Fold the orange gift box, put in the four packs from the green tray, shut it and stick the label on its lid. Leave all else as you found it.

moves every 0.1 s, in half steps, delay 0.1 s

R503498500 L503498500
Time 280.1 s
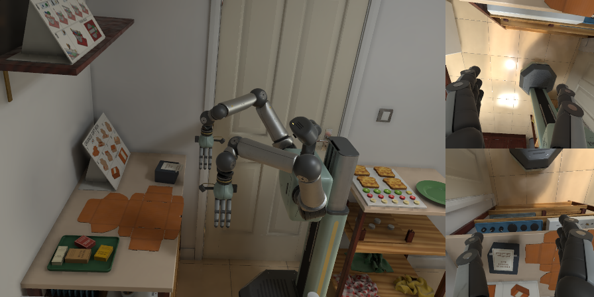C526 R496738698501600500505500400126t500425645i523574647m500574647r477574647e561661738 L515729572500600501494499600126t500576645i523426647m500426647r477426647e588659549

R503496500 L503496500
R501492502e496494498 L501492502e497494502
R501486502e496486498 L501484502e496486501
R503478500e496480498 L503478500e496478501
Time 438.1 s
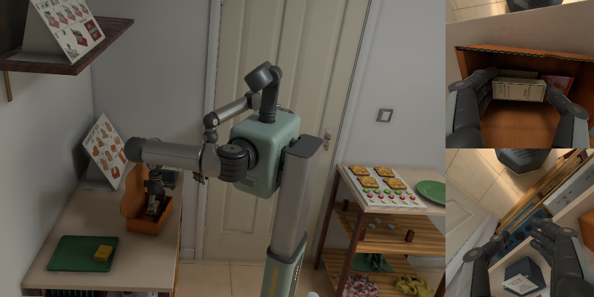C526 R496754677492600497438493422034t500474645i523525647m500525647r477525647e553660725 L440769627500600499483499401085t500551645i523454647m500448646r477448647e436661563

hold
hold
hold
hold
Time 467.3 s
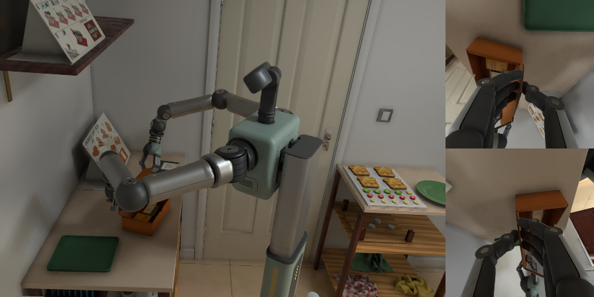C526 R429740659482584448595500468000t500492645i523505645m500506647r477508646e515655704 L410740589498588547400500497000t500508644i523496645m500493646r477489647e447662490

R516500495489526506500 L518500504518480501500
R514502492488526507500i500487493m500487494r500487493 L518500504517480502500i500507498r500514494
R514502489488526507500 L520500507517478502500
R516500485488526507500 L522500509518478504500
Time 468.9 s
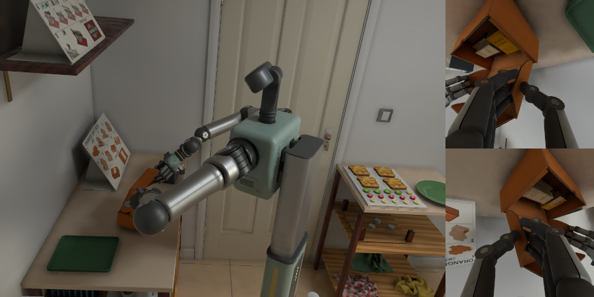C526 R437741651427558464544500410000t500491645i523509647m500506647r477504645e549679721 L421742594450557565421500439000t500508644i523490647m500493646r477494645e461668475

R513510470493522518500 L526512518518488514500e486548528
R519516468495522516500 L532522516519492515500r500504498
R527526469495520516500i500479489r500496498 L536532508519498518500
R533536475496518518500 L538542501519500518500
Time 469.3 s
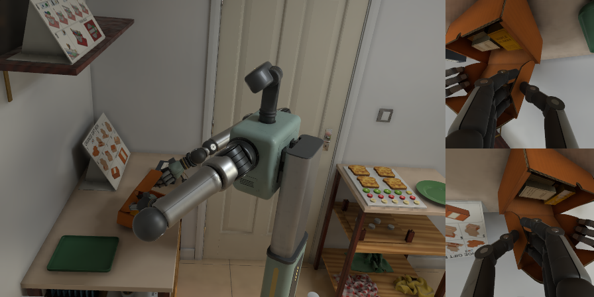C526 R441745646415547478525499403000t500491645i523508647m500507648r477501643e555692717 L426746595438540567427501432000t500508644i523491647m500492646r477493645e460681480

R534542482498516517500i500482490m500485492r500499499 L535544496516502518500
R530544487500512513500 L529544495511502514500
R520532493500508507500 L520532497506502508500
Ri500486494r500496499 Lt500482491i500520491m500513494
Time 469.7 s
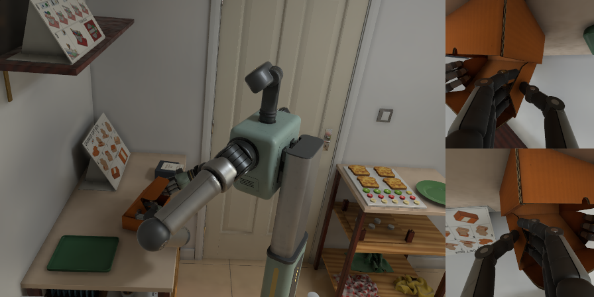C526 R447753645409539487514499401000t500491645i523505645m500506647r477504644e559703712 L431753594434528570427501431000t500507643i523490647m500492647r477493645e462692484

hold
hold
R502502499 L504502502
R505500504e499490508 L504498505
R518498514 L518498514i500520489m500514493
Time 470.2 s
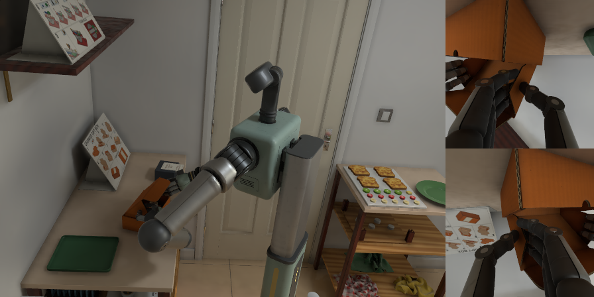C526 R447753645409539487514499401000t500491645i523504645m500506647r477504645e559703713 L431753594434528570427501431000t500507643i523491648m500492647r477493646e462692484

R533500523 L535498526
R542500528500498500500t500515494i500492496m500488494r500496498 L547498532498500501500
R541500527t500516493m500487494 L546498530
R525500516501498502500t500518491i500491495m500486493r500494497 L529500521
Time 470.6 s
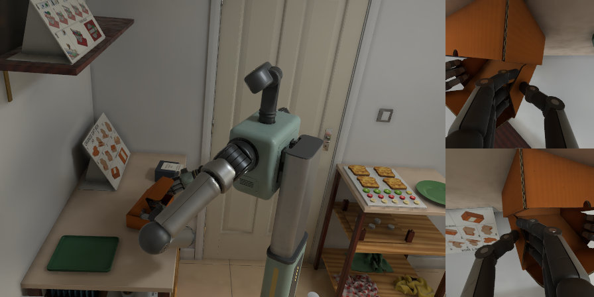C526 R453753650409539486515500401000t500491645i523503645m500507647r477505645e567699716 L438753599434528570428501431000t500507643i523491647m500492647r477493646e463699488

Rt500521489i500490494m500485492r500493496 L513500510
hold
Rt500520490i500489495r500493497 Lt500483492i500521489
Rm500484492
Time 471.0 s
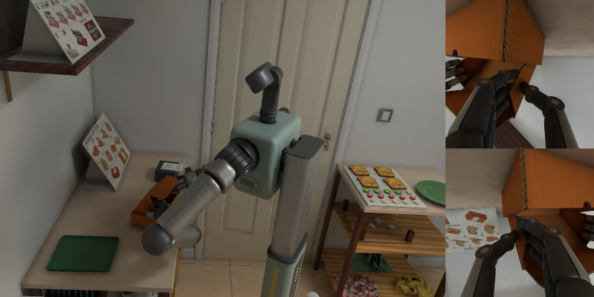C526 R455753652409539486515500401000t500492645i523504645m500507647r477505645e568698717 L440753600434528570428501431000t500507643i523491647m500492647r477493646e463700489

R502500499t500514493i500492496m500489494r500495498
Rt500504499i500498499m500497499r500499500
Rt500499500i500501500m500501500r500501500
hold
Rt500499500i500501500 Li500522488r500505498
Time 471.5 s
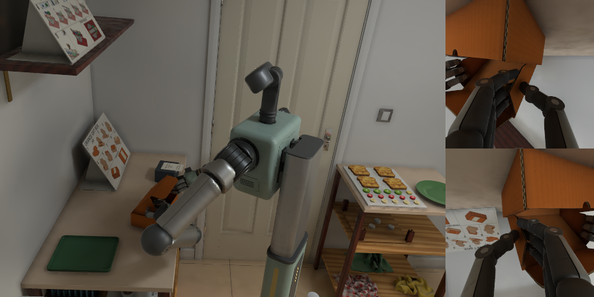C526 R456753652409539486515500401001t500490645i523505645m500508648r477506645e568699717 L440753600434528570428501431000t500507644i523491647m500492647r477493646e463700489

Ri500502500m500501500r500501500
Rt500497500i500504500m500503500r500504500
Rt500493499i500510501m500509499r500508500
Rt500491499i500513502m500508499r500508501
Rt500492499i500509501m500505499
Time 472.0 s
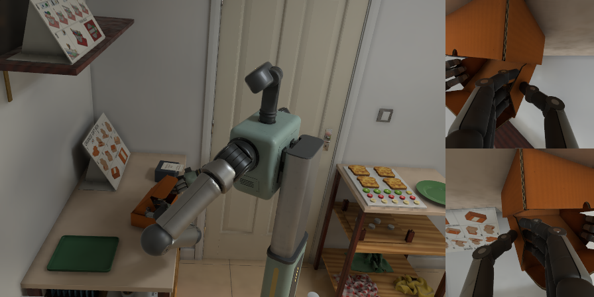C526 R455753652409539486516500401012t500484645i523512646m500514647r477512645e568699717 L440753601434528570428501431000t500507644i523491647m500492647r477493646e463700489

Rt500497500i500503501 Lt500484492i500522487
hold
R510496500t500501500r500501500
R542492498
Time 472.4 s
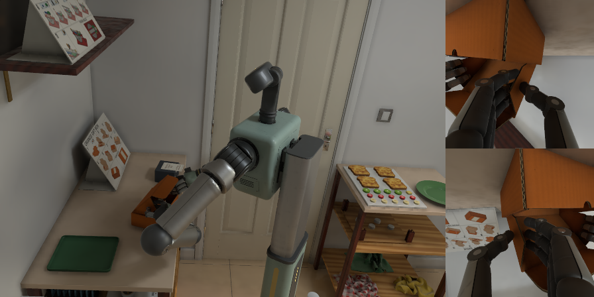C526 R456753652409539486516500401017t500481645i523516646m500516646r477515646e569699717 L440753601434528570427501431000t500507644i523491647m500492647r477493646e463700489

R572488505t500501500
R583482543
R569474574503494498500t500498500i500503500m500503500r500504500e581420534
R535462576517474489500t500494500i500507500m500506500r500507500 Lt500485493i500523487m500514493
